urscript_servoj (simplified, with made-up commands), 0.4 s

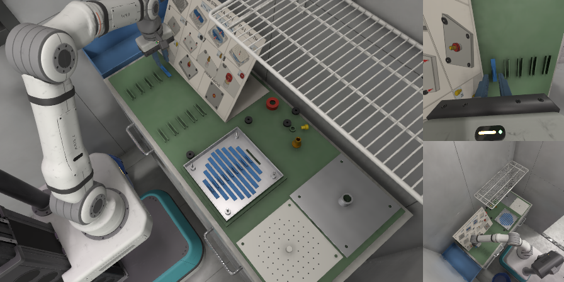R joints -33 23 98 0 58 -57, 503 288 76, 0 0 -100, -100 0 0, 22. Torso joints 358. Base. Camera 262 -434 868, 21 41 -89, 80 -60 -9
servoj([-0.5762, 0.4057, 1.7135, 0.0023, 1.0190, -0.9921])
rq_move(205)
set_torso([0.358])
set_base([0.000, 0.000, 0.0000])

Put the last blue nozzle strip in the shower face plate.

servoj([-0.5774, 0.4252, 1.7402, 0.0039, 0.9704, -0.9917])
set_base([0.000, 0.000, 0.0001])
